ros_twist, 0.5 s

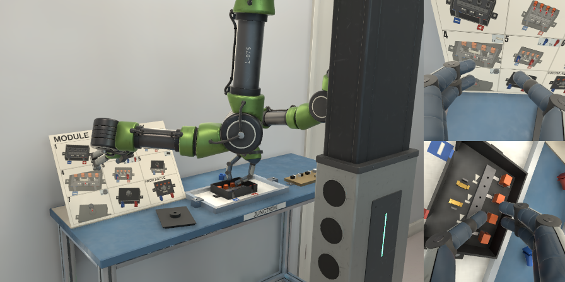R 495 -91 908, 23 48 -85, 78 43 46, 16, tips 0 -18 146, 12 14 146, -12 15 146. L 501 402 1060, 82 -3 -58, -3 -100 0, 50, tips 0 34 146, 12 -33 146, -12 -33 147. Base. Camera -689 898 1434, 78 -58 -24, -60 -80 0

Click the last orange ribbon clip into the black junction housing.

right_twist: {linear: {x: -0.009, y: -0.001, z: 0.003}, angular: {x: 0.00, y: 0.06, z: 0.02}}
right_gripper: {position: 0.014}
right_thumb: {thumb_x: 0.000, thumb_y: 0.002, thumb_z: -0.002}
right_index: {index_x: 0.000, index_y: 0.000, index_z: 0.000}
right_middle: {middle_x: 0.000, middle_y: 0.000, middle_z: 0.000}
left_twist: {linear: {x: 0.000, y: 0.000, z: 0.000}, angular: {x: 0.00, y: 0.00, z: 0.00}}
left_gripper: {position: 0.050}
left_thumb: {thumb_x: 0.000, thumb_y: 0.000, thumb_z: 0.000}
left_index: {index_x: 0.000, index_y: 0.000, index_z: 0.000}
left_middle: {middle_x: 0.000, middle_y: 0.000, middle_z: 0.000}
cmd_vel: {linear: {x: 0.000, y: 0.000}, angular: {z: 0.000}}
